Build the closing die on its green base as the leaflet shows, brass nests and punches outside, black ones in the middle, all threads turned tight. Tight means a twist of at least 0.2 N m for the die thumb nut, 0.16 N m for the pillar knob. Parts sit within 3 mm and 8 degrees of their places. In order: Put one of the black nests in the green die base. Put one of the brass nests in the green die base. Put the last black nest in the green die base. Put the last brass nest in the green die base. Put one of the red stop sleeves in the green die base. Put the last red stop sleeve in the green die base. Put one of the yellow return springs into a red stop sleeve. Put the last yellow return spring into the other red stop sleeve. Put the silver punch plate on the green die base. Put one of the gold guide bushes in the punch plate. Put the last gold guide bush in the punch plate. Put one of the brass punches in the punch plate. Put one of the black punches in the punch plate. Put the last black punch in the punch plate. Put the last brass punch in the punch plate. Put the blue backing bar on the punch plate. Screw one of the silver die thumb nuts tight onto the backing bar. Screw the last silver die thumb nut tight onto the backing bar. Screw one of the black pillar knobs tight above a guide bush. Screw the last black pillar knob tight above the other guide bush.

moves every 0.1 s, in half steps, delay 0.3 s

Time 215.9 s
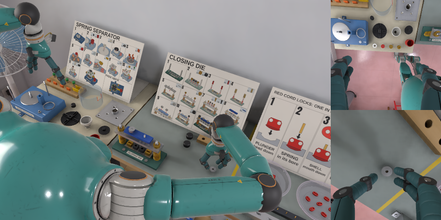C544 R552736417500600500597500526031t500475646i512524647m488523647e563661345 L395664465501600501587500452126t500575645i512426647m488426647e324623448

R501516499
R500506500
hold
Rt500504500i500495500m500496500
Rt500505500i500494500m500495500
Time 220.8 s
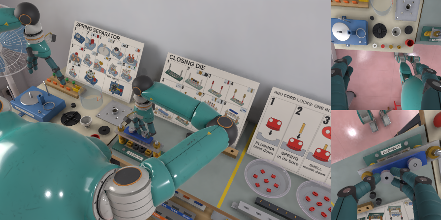C544 R484711436500600500434500576016t500483645i512516647m488516646e543656390 L395664465501600501587500452126t500575645i512426647m488426647e324623448

hold
R500502500500522500500t500514495i500489496m500490496
R500502500500550500500t500522490i500482493m500483493
R500500500500580500500t500528485i500478490m500478490
R500500500500604500500
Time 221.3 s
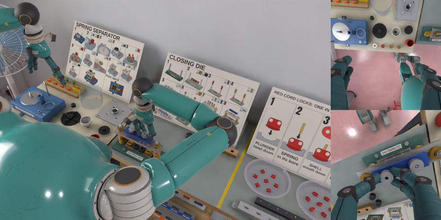C544 R484713436500600500434500576016t500482645i512516647m488516646e543657390 L395664465501600501588500452126t500575645i512426647m488426647e324623448

R500502500501616499500i500478490
R500500500501620499500
R500500500500620500500t500527486
R500500500500618500500
R500500500500618500500
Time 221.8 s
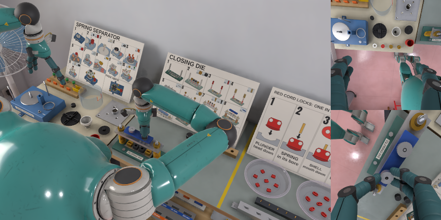C544 R484713436500600500506500600015t500484645i512515646m488515646e543659390 L395664465501600501587500452126t500575645i512426647m488426647e324623448

R500502500500620500500
R500500500500620500500
R500500500500618500500
R500502500500618500500
R501502499500620500500
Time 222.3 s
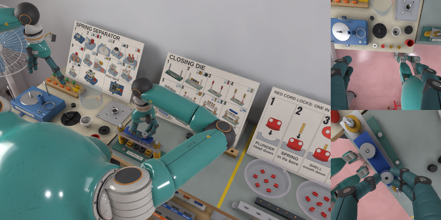C544 R484713436500600500592500539015t500484645i512515646m488515646e543661390 L395664465501600501587500452126t500575645i512426647m488426647e324623448

R501500499500620500500
R500500500500618500500
R501502501500618500500e501492501
R503502500500620500500
R501500499500620500500
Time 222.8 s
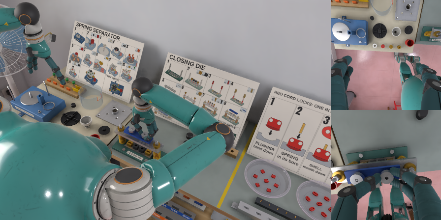C544 R484713436500600500576500435015t500483645i512515646m488515646e542663390 L395664465501600501588500452126t500575645i512426647m488426647e324623448

R501500499500618500500
R500502500501618499500
R500502500501620499500
R501500499500618500500e503490500
R501500499500618500500e506480500
